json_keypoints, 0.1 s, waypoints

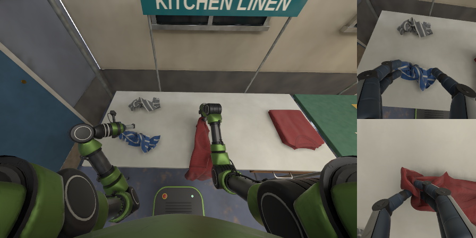R 629 -187 894, 13 -10 -99, -92 -38 -8, 0, tips 0 -12 143, 12 2 146, -12 4 145. L 459 303 1060, 64 -1 -77, -1 -100 1, 60, tips 0 40 145, 12 -38 146, -12 -38 147. Base. Head 0 55. Camera 101 9 1633, 57 0 -82, 0 -100 1
{"right": {"points": [613.6, -174.4, 1012.1, 638.6, -182.8, 894.6, 620.3, -190.5, 892.9], "thumb": [0.0, -11.6, 142.9], "index": [11.5, 2.4, 146.2], "middle": [-11.5, 3.7, 145.3]}, "left": {"points": [381.8, 304.6, 1151.7, 458.8, 263.2, 1060.1, 459.3, 343.7, 1059.5], "thumb": [0.0, 39.7, 145.0], "index": [11.5, -37.7, 146.4], "middle": [-11.5, -38.0, 146.6]}, "base": [0.0, 0.0, 0.000], "head": [0.000, 0.960]}

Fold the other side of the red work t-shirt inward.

{"right": {"points": [615.9, -178.9, 1009.7, 641.9, -186.5, 892.3, 622.8, -194.4, 890.4], "thumb": [0.0, 15.0, 126.6], "index": [11.5, -22.2, 131.4], "middle": [-11.5, -17.3, 133.2]}, "left": {"points": [386.5, 300.1, 1152.6, 461.9, 258.3, 1059.8, 462.8, 339.5, 1059.5], "thumb": [0.0, 40.1, 145.0], "index": [11.5, -38.3, 147.3], "middle": [-11.5, -38.1, 146.5]}, "base": [11.0, -54.4, -0.002], "head": [-0.001, 0.957]}
